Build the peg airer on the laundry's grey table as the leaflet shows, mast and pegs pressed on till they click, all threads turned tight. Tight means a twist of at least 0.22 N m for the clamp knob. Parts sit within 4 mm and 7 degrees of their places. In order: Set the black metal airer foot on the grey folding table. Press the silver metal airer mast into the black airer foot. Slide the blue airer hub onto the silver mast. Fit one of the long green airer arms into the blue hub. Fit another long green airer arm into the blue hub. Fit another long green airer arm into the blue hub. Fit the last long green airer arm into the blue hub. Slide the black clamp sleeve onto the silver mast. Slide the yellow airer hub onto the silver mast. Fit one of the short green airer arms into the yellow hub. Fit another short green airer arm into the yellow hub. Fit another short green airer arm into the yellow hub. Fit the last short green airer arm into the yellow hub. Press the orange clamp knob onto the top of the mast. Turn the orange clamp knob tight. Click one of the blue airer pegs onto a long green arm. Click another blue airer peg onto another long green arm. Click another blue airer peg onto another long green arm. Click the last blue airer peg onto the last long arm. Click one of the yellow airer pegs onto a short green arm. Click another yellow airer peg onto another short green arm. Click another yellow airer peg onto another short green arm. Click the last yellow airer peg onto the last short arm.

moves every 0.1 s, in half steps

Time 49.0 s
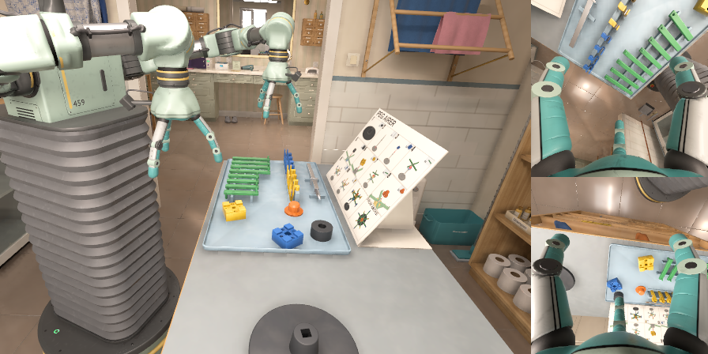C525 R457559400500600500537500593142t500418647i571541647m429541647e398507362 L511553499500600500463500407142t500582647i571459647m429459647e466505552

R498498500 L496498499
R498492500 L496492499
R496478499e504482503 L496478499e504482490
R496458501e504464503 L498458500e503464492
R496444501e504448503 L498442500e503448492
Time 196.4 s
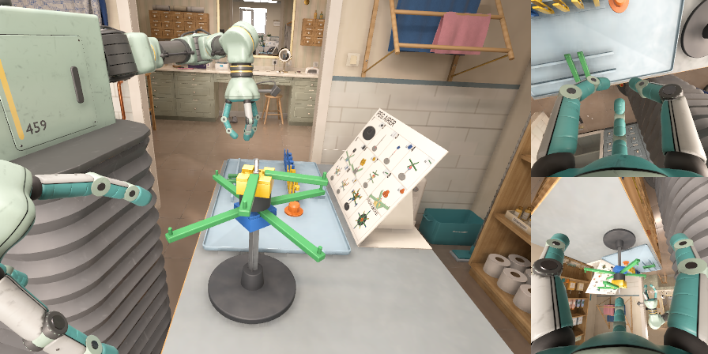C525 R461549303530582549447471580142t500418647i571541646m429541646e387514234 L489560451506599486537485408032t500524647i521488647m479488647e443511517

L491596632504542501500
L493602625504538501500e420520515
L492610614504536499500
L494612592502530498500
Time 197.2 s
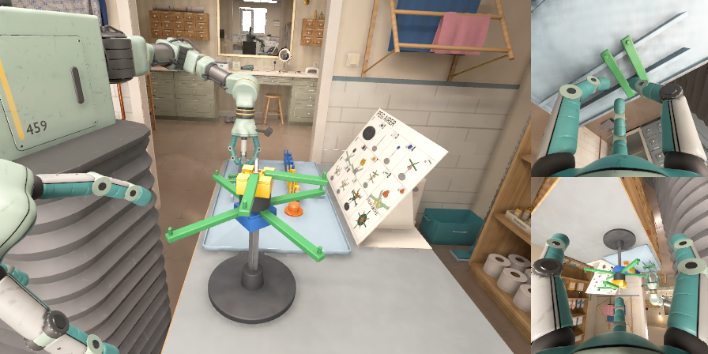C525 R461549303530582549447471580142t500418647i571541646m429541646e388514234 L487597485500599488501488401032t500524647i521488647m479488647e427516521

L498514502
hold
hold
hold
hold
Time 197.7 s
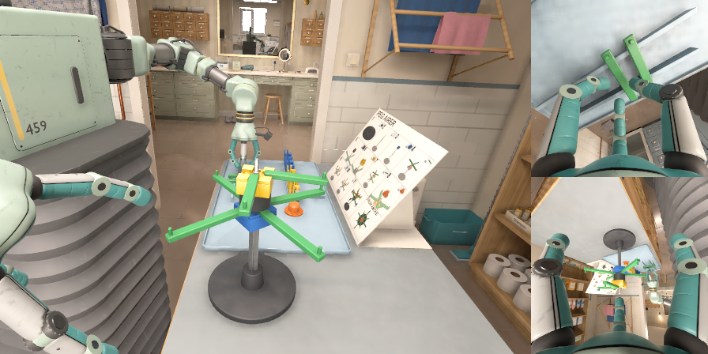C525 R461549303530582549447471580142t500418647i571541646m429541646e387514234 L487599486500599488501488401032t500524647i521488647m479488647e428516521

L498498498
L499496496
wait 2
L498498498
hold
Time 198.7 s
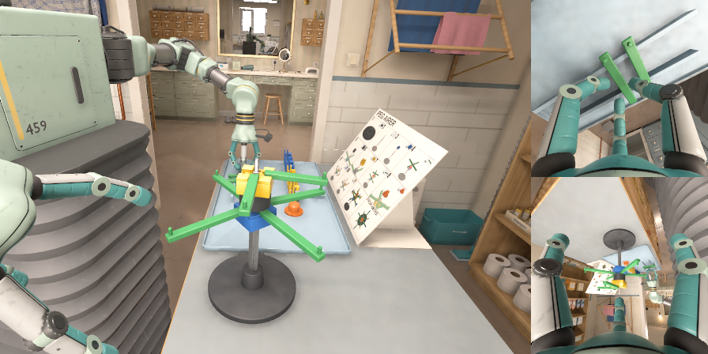C525 R461549303530582549447471580142t500418647i571541646m429541646e387514234 L487601485500599488501488401032t500524647i521488647m479488647e429516521

L498530498t500499500i499500500
L500528498t500495498i494503498m505503498
L498524500t500496500i497502500m503502500
L498518500t500494498i494504497m507504497
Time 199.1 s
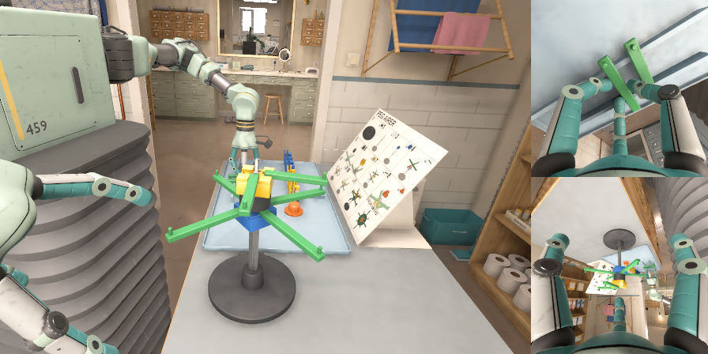C525 R461549303530582549447471580142t500418647i571541646m429541646e387514234 L488606484500599488501488401026t500521646i518489646m482490646e431516520

L498512500t500487495i485509492m516509492
L498506500t500484492i480512488m520512488
Lt500486493i485510492m514510492
Lt500487494i491508495m508508495
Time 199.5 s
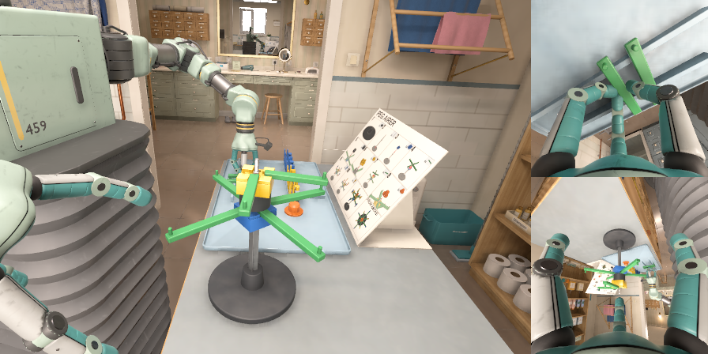C525 R461549303530582549447471580142t500418647i571541646m429541646e387514234 L487607484500599488501488401010t500518645i507492641m493492641e432516520

Lt500485493i492509494m508509494
Lt500478488i483514486m517514486
Lt500477487i482515485m518515485
Lt500476487i481515485m519515485
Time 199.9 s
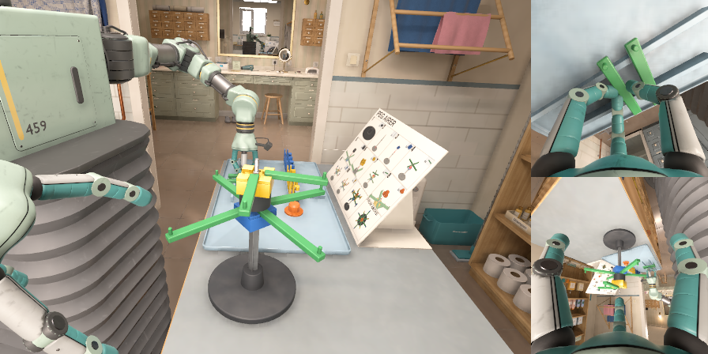C525 R461549303530582549447471580142t500418647i571541646m429541646e387514234 L487607484500599488501488401009t500518645i506493641m494493641e432516520

hold
hold
L498480500
L498454500
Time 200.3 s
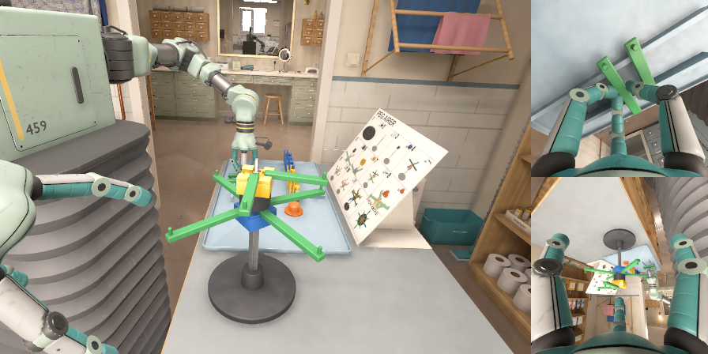C525 R461549303530582549447471580142t500418647i571541646m429541646e387514234 L487606484500599488501488401009t500518645i506492641m494492641e432516520

L499416494500498500500e469500505
L499386484498494500500
L503368462498486498500
L504366440500478500500
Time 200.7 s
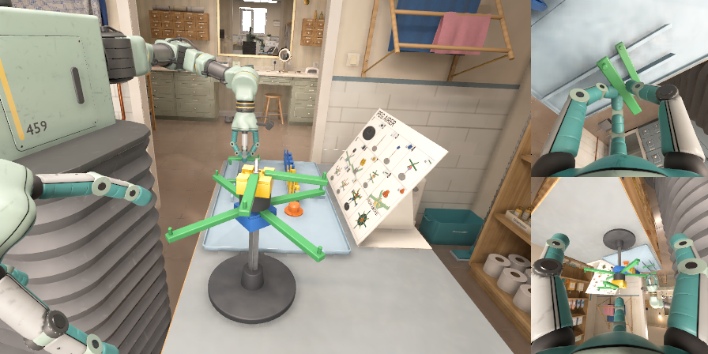C525 R461549303530582549447471580142t500418647i571541646m429541646e387514234 L488590482501599487504487401009t500518645i506492641m494492641e426516521

L508372416500468500500
L513382401500462500500
L516392387498456500500
L515400379498452500500
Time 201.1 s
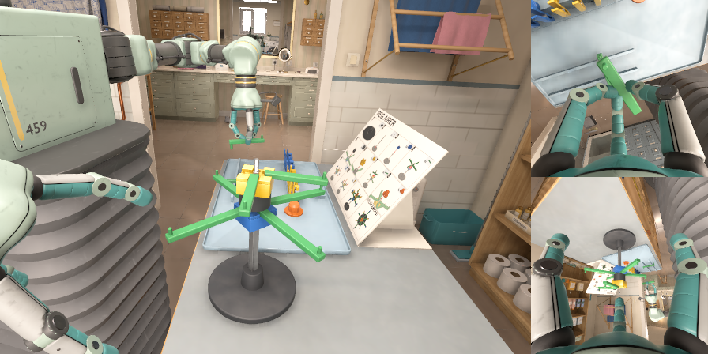C525 R461549303530582549447471580142t500418647i571541646m429541646e388514234 L490567463505599488528487405009t500518645i506492641m494492641e435513520

L514410373498450500500
L513416368498448498500e627456447
L513424364498446498500e633444434
L516428363496444497500
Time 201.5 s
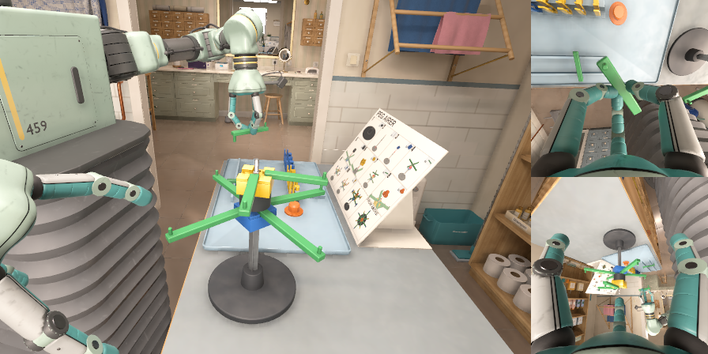C525 R461549303530582549447471580142t500418647i571541646m429541646e387514234 L493553440510599490556486419009t500518645i506492641m494492641e456507511

L516436359496442499500
L517442357496442499500
L516448352496442499500
L516454352498442498500
